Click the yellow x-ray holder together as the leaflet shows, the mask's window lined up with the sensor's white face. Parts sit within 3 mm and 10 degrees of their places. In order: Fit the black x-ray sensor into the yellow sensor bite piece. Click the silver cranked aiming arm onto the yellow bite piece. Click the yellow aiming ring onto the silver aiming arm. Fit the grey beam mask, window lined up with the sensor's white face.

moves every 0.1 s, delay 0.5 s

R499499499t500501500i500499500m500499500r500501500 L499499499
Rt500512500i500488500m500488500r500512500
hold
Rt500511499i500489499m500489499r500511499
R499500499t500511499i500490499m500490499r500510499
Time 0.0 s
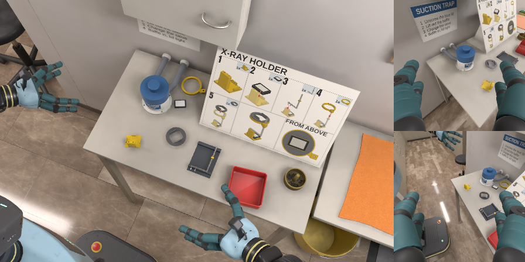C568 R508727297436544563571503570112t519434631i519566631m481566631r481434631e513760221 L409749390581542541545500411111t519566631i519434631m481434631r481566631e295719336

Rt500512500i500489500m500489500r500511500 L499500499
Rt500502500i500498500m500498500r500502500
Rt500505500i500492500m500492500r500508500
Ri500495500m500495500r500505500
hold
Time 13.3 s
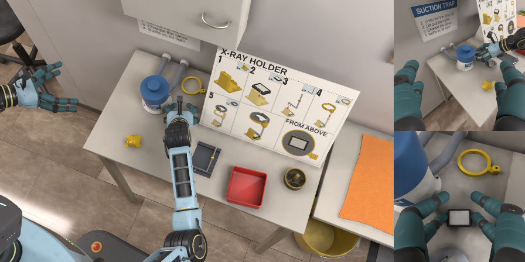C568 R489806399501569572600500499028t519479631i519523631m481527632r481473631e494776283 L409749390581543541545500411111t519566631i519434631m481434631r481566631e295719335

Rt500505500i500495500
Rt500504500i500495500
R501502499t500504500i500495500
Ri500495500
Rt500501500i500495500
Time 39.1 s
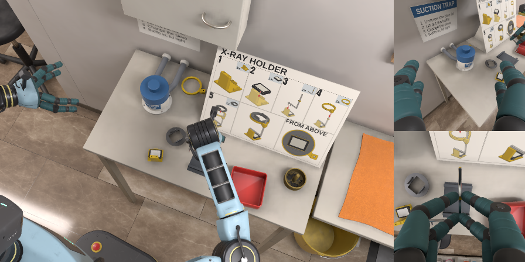C568 R509780362509595530596500472002t519492630i519510631m481504629r481495630e524742272 L409749390581543541545500411111t519566631i519434631m481434631r481566631e295719335

R472482508526492498500
R468490504525492499500
R464503497525491499500
R461514492524490499500
R467518489519492500500
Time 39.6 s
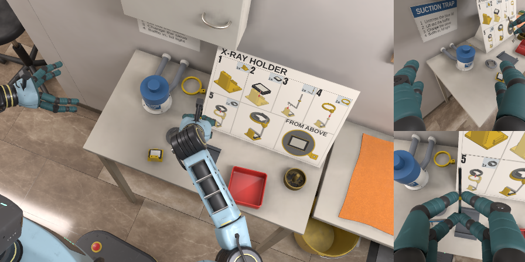C568 R502764370511578561598501481002t519492630i519510631m481504629r481495630e525741269 L409749390581543541545500411111t519566631i519434631m481434631r481566631e295719335

R475517489513494500500
R483515491509496501500
R487514492506497501500
R489514493506498500500
R489513492505498500500e494515491
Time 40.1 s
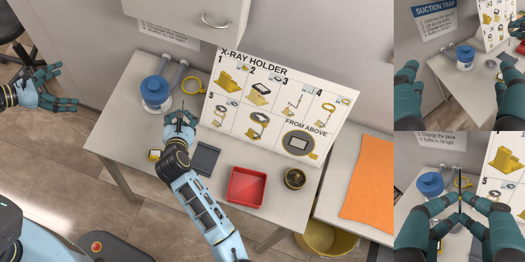C568 R488763371504551586600503494002t519492630i519510631m481504629r481495630e525748259 L409749390581543541545500411111t519566631i519434631m481434631r481566631e295719335

R477510495506495500500t500518491i500468479r500528481e480541493
R478509495506495500500e454576486
R482510495507497500500e413607478
R495517491506501500500e370614471
R503524487506504500500e349593470
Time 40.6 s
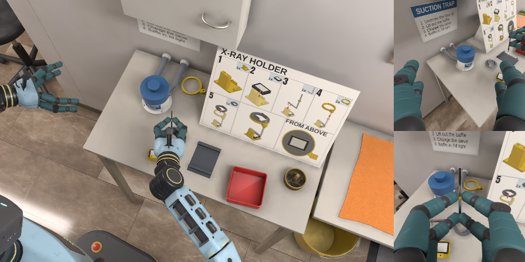C568 R482768368500543590600504498002t519492630i519510631m481504629r481495630e524751255 L409749390581543541545500411111t519566631i519434631m481434631r481566631e295719336

R505529485505505500500e367558471
R501530485505505500500e404527473
R496527487506504499500e437509474
R493525490508504499500e449502475
R493523492510504498500e457498476
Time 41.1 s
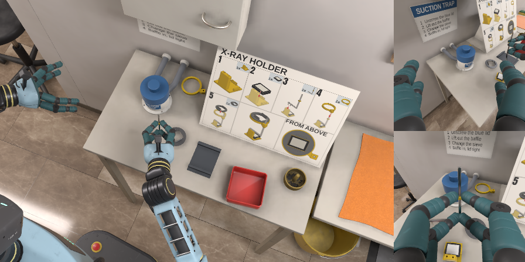C568 R474772367494535593600505505003t519491631i519510631m481504629r481495630e504779250 L409749390581543541545500411111t519566631i519434631m481434631r481566631e295719336

R495517494508504499500e469498483
hold
hold
hold
hold
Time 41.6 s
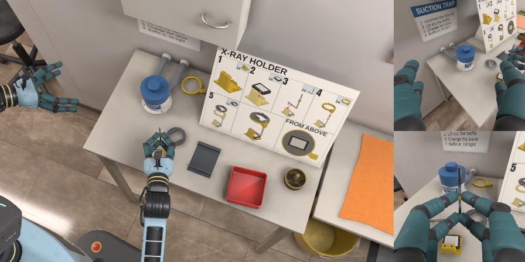C568 R474784362500526597600504499002t519491631i519510631m481504629r481495630e463794237 L409749390581543541545500411111t519566631i519434631m481434631r481566631e295719336

hold
R506501493500500499500e501499495
R512503488500499499500e504497490
R516506485e508496486
R515508486499499499500
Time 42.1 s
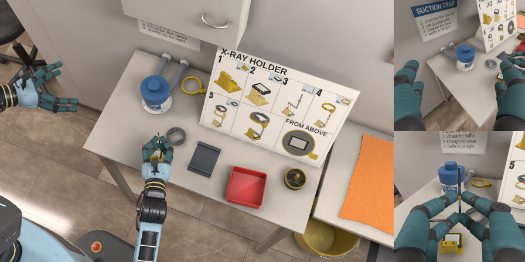C568 R473786361502522598600503497002t519491631i519510631m481504629r481495630e459793235 L409749390581543541545500411111t519566631i519434631m481434631r481566631e295719336

R512509489
R507509493
R504506496
hold
R501501498
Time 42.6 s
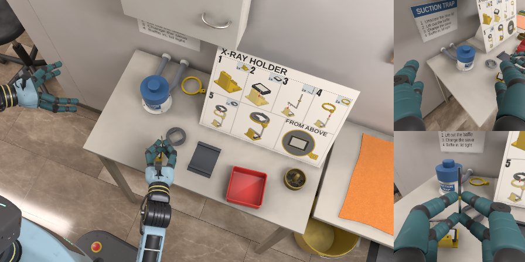C568 R476787358502522598600502498002t519491631i519510631m481504629r481495630e460793232 L409749390581542541545500411111t519566631i519434631m481434631r481566631e295719336

hold
hold
hold
R500501499499500500500
R500502499
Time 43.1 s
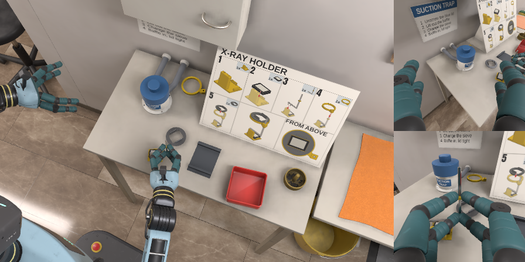C568 R479790356502523597600502498002t519491631i519510631m481504629r481495630e463792229 L409749390581543541545500411111t519566631i519434631m481434631r481566631e295719336

R500502499
R500502499501500500500
R500502498503500500500e497500498
R500502497507500500500e498498493
R500502495511500499500
R500503493515500499500
R500504492516500499500
R501504493513500499500
